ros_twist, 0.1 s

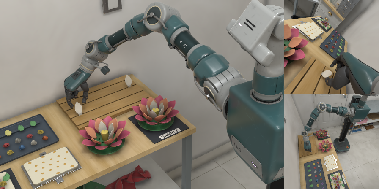R 393 -675 74, 4 -5 -100, 99 15 3, 23, tips 14 21 124, 15 73 125, 6 44 74, -10 41 65, -21 39 60. Base. Camera 659 681 1035, -30 -76 -57, -91 40 -5

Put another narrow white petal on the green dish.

twist: {linear: {x: 0.001, y: -0.004, z: -0.066}, angular: {x: 0.00, y: 0.00, z: 0.00}}
gripper: {position: 0.023}
thumb: {thumb_x: 0.000, thumb_y: 0.000, thumb_z: 0.000}
index: {index_x: 0.000, index_y: 0.000, index_z: 0.000}
middle: {middle_x: 0.000, middle_y: 0.000, middle_z: 0.000}
ring: {ring_x: 0.000, ring_y: 0.000, ring_z: 0.000}
little: {little_x: 0.000, little_y: 0.000, little_z: 0.000}
cmd_vel: {linear: {x: 0.000, y: 0.000}, angular: {z: 0.00}}
